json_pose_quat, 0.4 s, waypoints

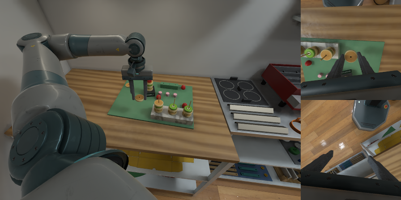R 463 -241 238, 0 0 -100, 0 100 0, 128. L 398 452 135, 0 0 -100, -73 69 0, 47. Base. Head 47 44. Camera 110 61 580, 49 53 -70, 73 -68 0
{"right": {"position": [0.463, -0.241, 0.238], "rotation": [0.001, 0.000, -1.000, 0.001], "gripper": 0.128}, "left": {"position": [0.398, 0.452, 0.135], "rotation": [0.001, 0.396, -0.918, -0.002], "gripper": 0.047}, "base": [0.000, 0.000, 0.000], "head": [0.820, 0.768]}

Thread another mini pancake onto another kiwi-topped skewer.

{"right": {"rotation": [0.001, 0.000, -1.000, 0.000]}, "left": {"position": [0.462, 0.368, 0.174], "rotation": [0.002, 0.395, -0.918, 0.001], "gripper": 0.045}, "head": [0.819, 0.768]}
